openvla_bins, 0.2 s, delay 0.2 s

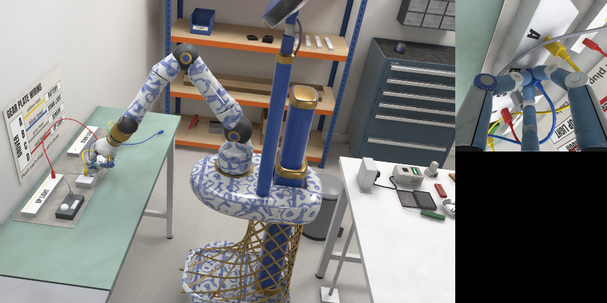R -536 50 1650, -67 60 44, -74 -61 -29, 8, tips 0 -8 142, 13 3 144, -14 4 145. Base. Camera 1895, 9 -83 -55

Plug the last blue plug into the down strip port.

140 117 119 128 128 128 33 128 124 130 129 130 129 128 129 129 128 128 128
